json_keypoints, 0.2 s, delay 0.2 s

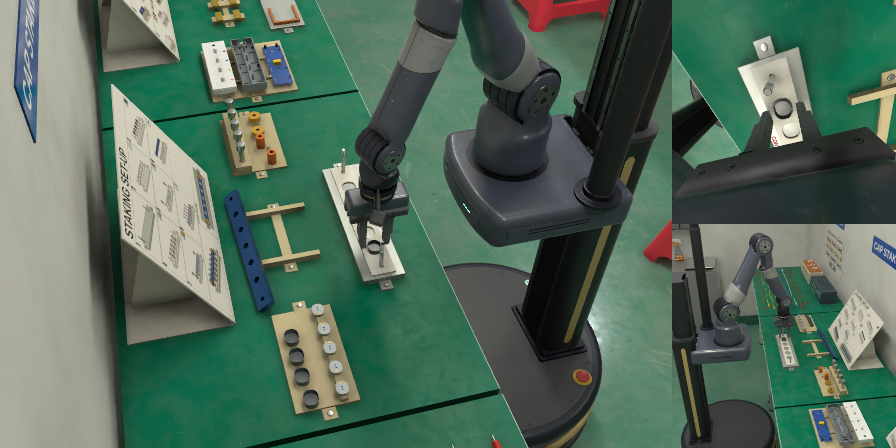R 369 101 847, 1 0 -100, 100 0 1, 36. Base. Camera 698 1082 1925, -18 -68 -71, -97 25 0
{"arm": {"points": [367.5, 100.6, 966.7, 341.1, 100.7, 846.3, 397.2, 100.7, 847.1]}, "base": [0.0, 0.0, 0.000]}

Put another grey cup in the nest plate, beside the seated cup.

{"arm": {"points": [403.6, 130.9, 1027.3, 375.7, 130.9, 906.9, 434.7, 131.0, 907.7]}, "base": [0.0, 0.0, 0.001]}
